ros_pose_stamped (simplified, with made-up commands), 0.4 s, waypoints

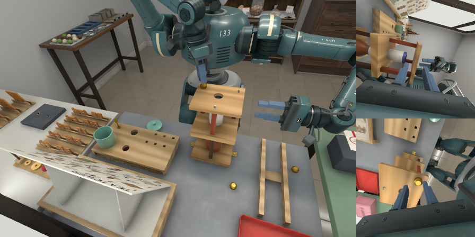R 296 17 1073, 1 16 -99, -88 -47 -8, 36. L 357 225 1016, 0 -100 0, 0 0 100, 36. Base. Camera 851 144 1418, -66 -28 -69, -32 94 -7
right_pose: {position: {x: 0.2955, y: 0.0169, z: 1.0734}, orientation: {x: -0.856, y: 0.511, z: 0.037, w: 0.069}}
right_gripper: {position: 0.0363}
left_pose: {position: {x: 0.3574, y: 0.2246, z: 1.0158}, orientation: {x: 0.708, y: -0.002, z: 0.000, w: 0.706}}
left_gripper: {position: 0.0360}
base: {forward: 0.0000, left: 0.0000, turn_left: 0.000}

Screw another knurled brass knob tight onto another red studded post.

right_pose: {position: {x: 0.3190, y: -0.0012, z: 1.0840}, orientation: {x: -0.885, y: 0.299, z: 0.105, w: 0.342}}
left_pose: {position: {x: 0.3538, y: 0.2947, z: 0.9513}, orientation: {x: 0.810, y: -0.191, z: 0.079, w: 0.549}}
left_gripper: {position: 0.0413}
base: {forward: -0.0001, left: 0.0000, turn_left: 0.000}
